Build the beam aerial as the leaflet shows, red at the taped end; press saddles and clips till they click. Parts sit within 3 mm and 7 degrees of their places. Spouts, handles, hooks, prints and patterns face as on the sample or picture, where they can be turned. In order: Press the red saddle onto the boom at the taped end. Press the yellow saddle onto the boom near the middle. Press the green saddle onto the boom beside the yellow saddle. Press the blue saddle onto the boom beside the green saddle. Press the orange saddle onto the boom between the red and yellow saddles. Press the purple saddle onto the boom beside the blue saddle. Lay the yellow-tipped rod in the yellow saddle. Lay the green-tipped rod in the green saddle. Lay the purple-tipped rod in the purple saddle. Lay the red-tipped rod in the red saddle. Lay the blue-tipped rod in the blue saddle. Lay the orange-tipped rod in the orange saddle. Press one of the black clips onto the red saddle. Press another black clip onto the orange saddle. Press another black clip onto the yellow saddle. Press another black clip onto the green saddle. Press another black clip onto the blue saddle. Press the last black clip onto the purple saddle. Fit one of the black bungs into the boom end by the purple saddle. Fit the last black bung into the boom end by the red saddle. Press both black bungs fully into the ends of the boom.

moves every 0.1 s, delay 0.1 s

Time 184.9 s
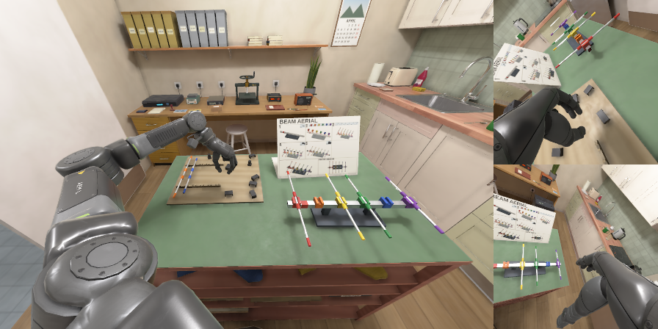C538 R593505295500600500561500579096t515488623i521606624m504606625r487607622l472604602e609504220 L469604384492600499400492499022t515472625i524435625m506435626r490460566l478461560e403557325 E538536

L443503518
L444505517501499502500
L445507517501499502500
L448512516501500503500
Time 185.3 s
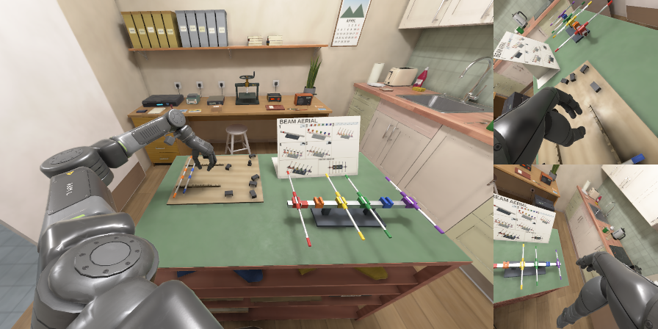C538 R593505295500600500561500579096t515488623i521606624m504606625r487607622l472604602e609504220 L446606391490599499401490498022t515472625i524435625m506435626r490460566l478461560e401556323 E538536

L453517515500500503500
L466521511
L479521507
L490518502e504502504
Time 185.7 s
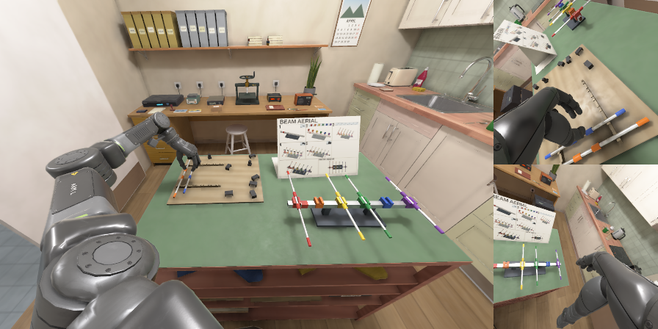C538 R593505295500600500561500579096t515488623i521606624m504606625r487607622l472604602e609504220 L428615397487599499401487498022t515472625i524435625m506435626r490460566l478461560e404559325 E538536

L496512500
L499505499501499501500
L500502499
hold
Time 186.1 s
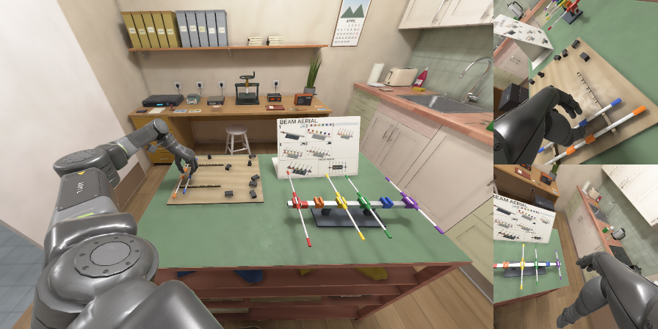C538 R594505295500600500561500579096t515488623i521606624m504606625r487607622l472604602e609505220 L427619397487599499401487497022t515472625i524435625m506435626r490460566l478461560e404559325 E538536

hold
L501499499
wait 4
L502499499
hold
